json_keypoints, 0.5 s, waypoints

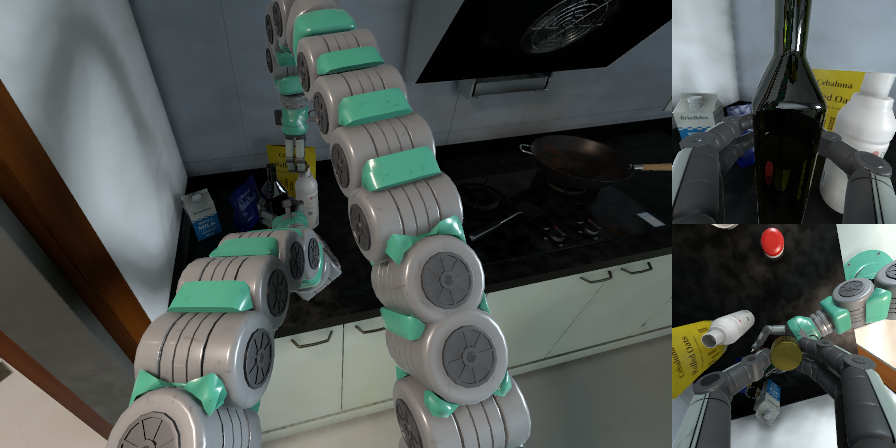R 721 -257 315, 0 0 -100, -88 48 0, 22, tips 0 -19 144, 12 22 146, -12 18 145. L 808 -205 154, 100 4 -4, 4 -100 0, 54, tips 0 36 145, 12 -34 146, -12 -35 147. Camera 27 -35 750, 69 -32 -65, -42 -91 0
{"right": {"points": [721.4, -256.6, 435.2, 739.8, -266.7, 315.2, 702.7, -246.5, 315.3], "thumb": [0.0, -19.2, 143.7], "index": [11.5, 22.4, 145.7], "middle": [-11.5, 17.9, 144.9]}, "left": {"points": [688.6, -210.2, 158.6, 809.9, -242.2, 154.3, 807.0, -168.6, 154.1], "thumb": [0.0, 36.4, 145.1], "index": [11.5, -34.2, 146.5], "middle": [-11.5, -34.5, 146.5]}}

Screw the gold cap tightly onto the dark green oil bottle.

{"right": {"points": [721.4, -256.6, 435.3, 733.2, -263.0, 315.3, 709.3, -250.1, 315.3], "thumb": [0.0, -2.2, 137.0], "index": [11.5, 3.8, 139.6], "middle": [-11.5, 6.9, 140.8]}, "left": {"points": [629.1, -225.0, 165.7, 741.4, -276.4, 162.0, 752.4, -218.5, 162.2], "thumb": [0.0, 3.1, 134.4], "index": [11.5, -7.4, 138.7], "middle": [-11.5, -7.7, 139.6]}}
